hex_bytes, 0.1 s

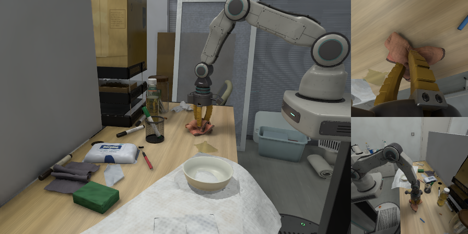R 122 389 1041, -1 100 0, 38 0 93, 15. Camera 425, 1 32 95, 100 -2 0

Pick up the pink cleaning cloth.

7CA7327967F07F8710E69
